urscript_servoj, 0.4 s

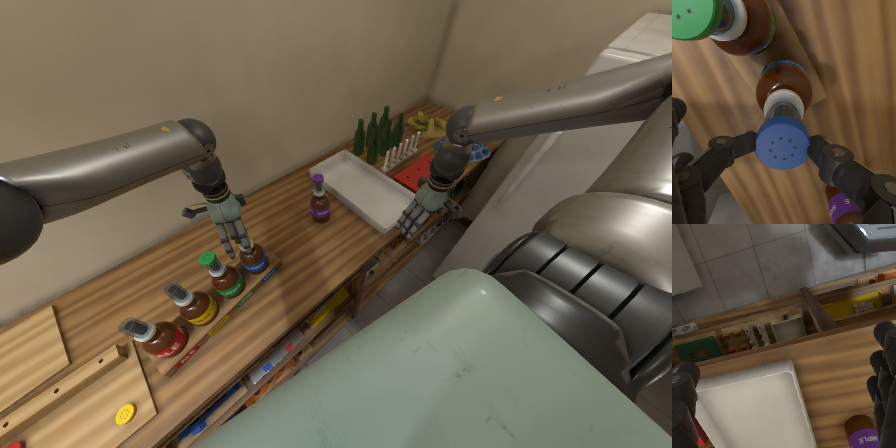R joints -12 111 -14 118 -57 6 29, 359 -503 1097, 0 -1 -100, 0 100 -1, 126, tips 0 -75 145, 23 74 147, 0 74 147, -23 74 147. L joints 98 -2 -116 60 -70 21 -40, 612 -6 1101, -1 0 -100, 97 -24 -1, 33, tips 0 25 144, 23 -78 145, 0 -26 146, -23 -78 145. Torso joints 936. Base. Camera 117 -42 1656, 52 -32 -79, -52 -85 0
servoj([-0.2165, 1.9374, -0.2494, 2.0529, -0.9939, 0.0980, 0.5088]) # right
rq_move(0) # right
set_thumb([0.000, -0.075, 0.145]) # right
set_index([0.023, 0.074, 0.147]) # right
set_middle([0.000, 0.074, 0.147]) # right
set_ring([-0.023, 0.074, 0.147]) # right
servoj([1.7098, -0.0407, -2.0314, 1.0398, -1.2302, 0.3608, -0.7031]) # left
rq_move(188) # left
set_thumb([0.000, 0.025, 0.144]) # left
set_index([0.023, -0.078, 0.145]) # left
set_middle([0.000, -0.026, 0.146]) # left
set_ring([-0.023, -0.078, 0.145]) # left
set_torso([0.936])
set_base([0.000, 0.000, 0.0000])

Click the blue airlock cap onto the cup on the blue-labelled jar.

servoj([-0.2334, 1.9369, -0.2302, 2.0450, -0.9982, 0.1024, 0.5084]) # right
servoj([1.6965, -0.0515, -2.0418, 1.0173, -1.2248, 0.3649, -0.7131]) # left
rq_move(218) # left
set_thumb([0.000, -0.016, 0.119]) # left
set_middle([0.000, 0.034, 0.100]) # left
set_ring([-0.023, -0.079, 0.145]) # left
set_torso([0.935])
set_base([0.000, 0.000, -0.0003])
